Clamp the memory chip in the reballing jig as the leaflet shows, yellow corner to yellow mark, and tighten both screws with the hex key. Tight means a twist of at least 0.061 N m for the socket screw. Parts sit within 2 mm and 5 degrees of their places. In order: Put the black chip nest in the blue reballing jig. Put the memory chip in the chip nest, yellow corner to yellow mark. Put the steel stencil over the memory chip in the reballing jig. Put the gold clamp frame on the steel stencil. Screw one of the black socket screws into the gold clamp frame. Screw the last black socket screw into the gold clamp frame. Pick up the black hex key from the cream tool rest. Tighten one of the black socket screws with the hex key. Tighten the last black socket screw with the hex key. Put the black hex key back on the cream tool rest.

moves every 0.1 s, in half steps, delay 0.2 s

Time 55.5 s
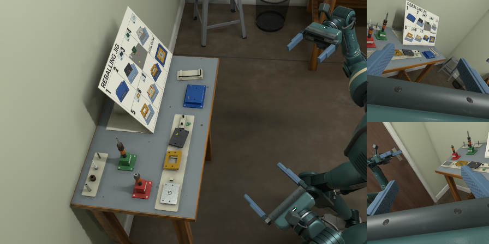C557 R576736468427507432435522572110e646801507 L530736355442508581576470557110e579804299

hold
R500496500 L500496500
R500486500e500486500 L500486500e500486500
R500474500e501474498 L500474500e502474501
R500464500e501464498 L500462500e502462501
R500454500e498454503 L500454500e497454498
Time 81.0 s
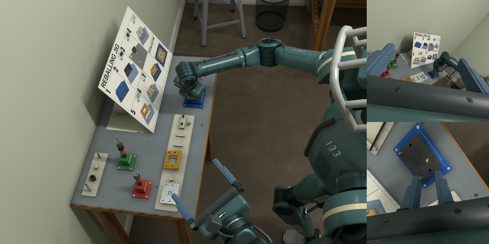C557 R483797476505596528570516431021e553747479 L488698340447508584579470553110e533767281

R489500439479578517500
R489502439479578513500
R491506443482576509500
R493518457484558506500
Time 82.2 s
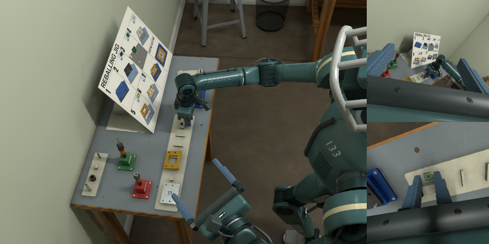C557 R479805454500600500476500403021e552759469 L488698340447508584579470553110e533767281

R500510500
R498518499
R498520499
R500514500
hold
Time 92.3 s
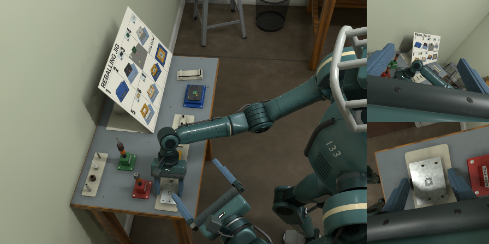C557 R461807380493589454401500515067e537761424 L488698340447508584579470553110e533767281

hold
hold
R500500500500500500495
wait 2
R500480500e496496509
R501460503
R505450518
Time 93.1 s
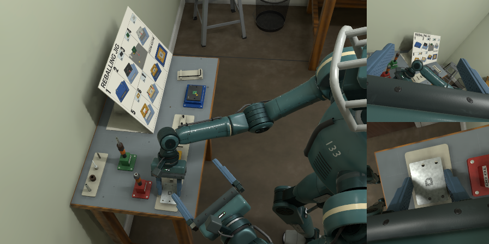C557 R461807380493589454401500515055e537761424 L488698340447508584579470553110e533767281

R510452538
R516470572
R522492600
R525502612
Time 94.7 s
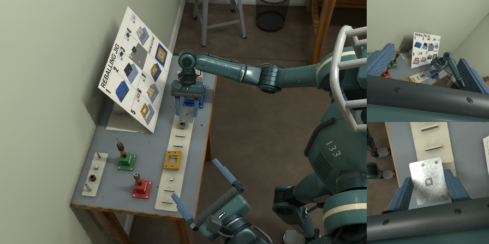C557 R479796461493588453401500516055e554761469 L488698340447508584580470553110e533767281

R522502600
R515510571
R507514539
R503512517
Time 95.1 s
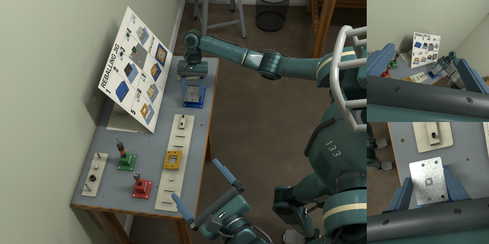C557 R484796482493588453401500516055e555755475 L488698340447508584579470553110e533767281

hold
hold
hold
hold
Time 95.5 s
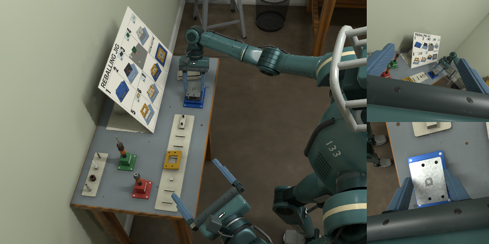C557 R485798487493588454401500516055e554753477 L488698340447508584579470553110e533767281

R501506498
R502512497
R501516498499500502500
R500516500
R500514500
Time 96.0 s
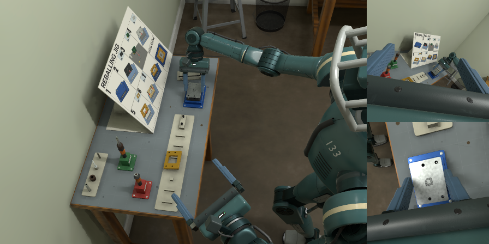C557 R485800487492588453401500516055e555754476 L488698340447508584579470553110e533767281

R500512500
R500508500
hold
hold
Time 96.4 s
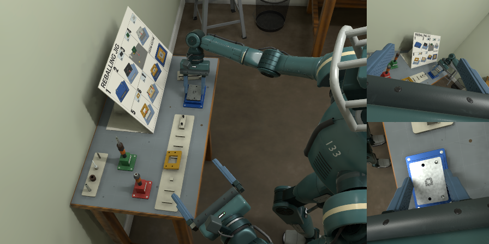C557 R485803487492588453401499516055e555754476 L488698340447508584579470553110e533767281

R500502500500502500515
R500502500500502500510
R500502500500500500500
hold
R498488499500498500500
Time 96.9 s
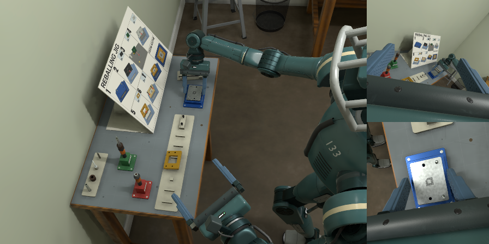C557 R485803487492588453401500516065e555754476 L488698340447508584579470553110e533767281

R499470497501494503500
R496466488505478513522
R491476470511452530500
R488490458514434539500
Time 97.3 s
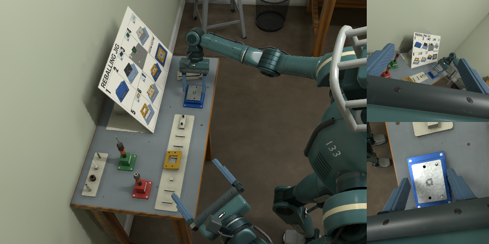C557 R484798486492588454400495508068e555754476 L488698340447508584580470553110e533767281

R487496452516426540500
R486500454519424540500
R486500454519424540500
R486500454518424537500
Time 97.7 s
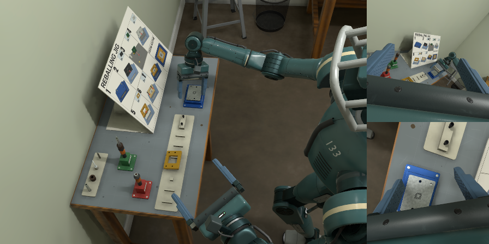C557 R481797476488591460417469454087e558758475 L488698340447508584580470553110e533767281

R486500454520424535500e506502502
R486500454520424535500
R487500455522422535500
R486500454523424533500
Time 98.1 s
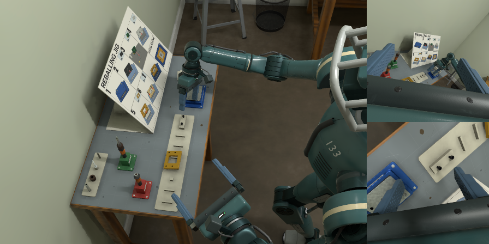C557 R479797467485592465459462417087e559760475 L488698340447508584579470553110e533767281

R486500457523424530500
R484500455523422530500
R486500454524422529500
R486500454525420527500
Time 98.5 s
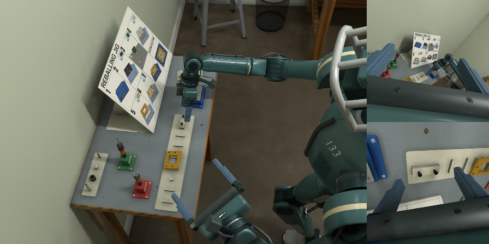C557 R476797457482594471522475406087e559760474 L488698340447508584579470553110e533767281

R486498454525420527500
R486500454528422526500
R487500455529422525500
R486500457529422522500
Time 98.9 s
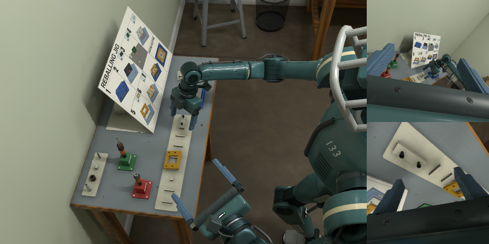C557 R472797447478595477576501435087e557759473 L488698340447508584579470553110e533767281

R484500455529422522500
R486500454528422519500
R487500455529422518500
R484498455532420517500
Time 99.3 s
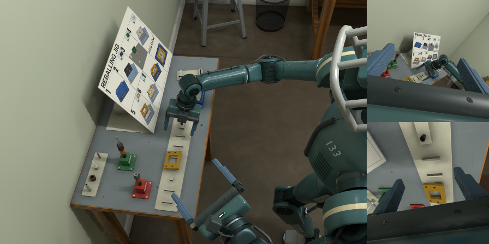C557 R469797437474595483597525492087e553757472 L488698340447508584579470553110e533767281

R486500454532420517500
R487500455533422515500
R487500455534420514500
R486500454534422511500
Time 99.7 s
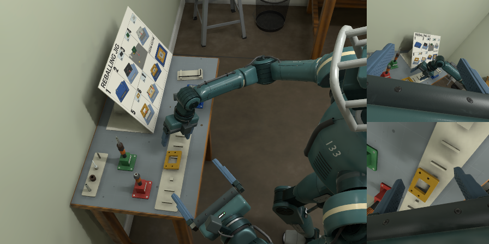C557 R466797425470595490574529561087e547754468 L488698340447508584579470553110e533767281

R484502455534424511500
R489504463528436509500
R494508474520454506500
R495508487512474503500
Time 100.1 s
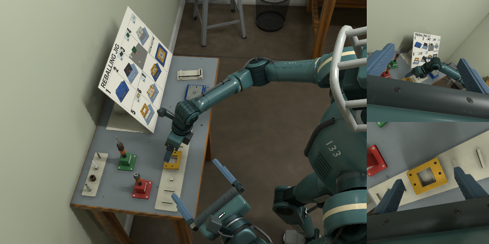C557 R463797417467594495531516594087e542751464 L488698340447508584579470553110e533767281

hold
hold
R502502501
hold
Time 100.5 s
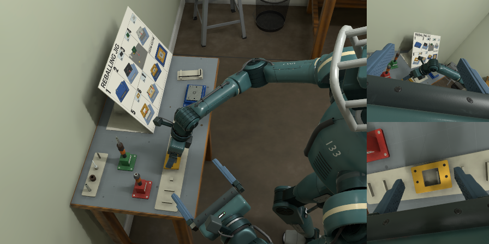C557 R462798414466594497514509599087e540749462 L488698340447508584579470553110e533767281

hold
hold
R500510500501500498500
R499522502
R497528501501500498500
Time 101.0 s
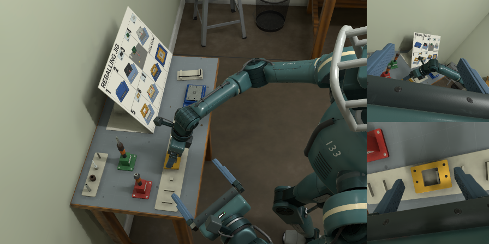C557 R462798414466594497515509598087e540750462 L488698340447508584579470553110e533767281

R497526501
R500520500
R500516500
hold
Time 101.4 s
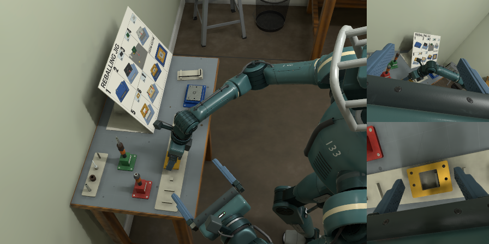C557 R462804414467594497515508599087e540751460 L488698340447508584579470553110e533767281

R500502500
R501500498500500500484
hold
R500500500
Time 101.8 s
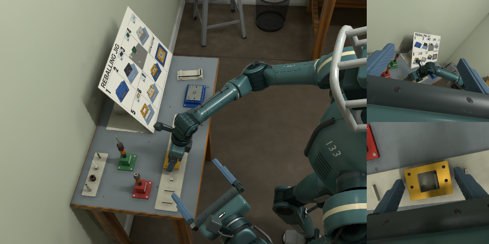C557 R462806414467594497515508599086e540752460 L488698340447508584579470553110e533767281

hold
hold
R500500500500500500494
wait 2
R500482500
R501462503
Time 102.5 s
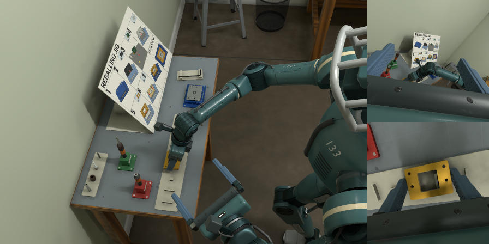C557 R462806414467594497515508599075e540752460 L488698340447508584579470553110e533767281

R503450514502500501500
R509450530
R519468561503500502500
R528488590502502504500
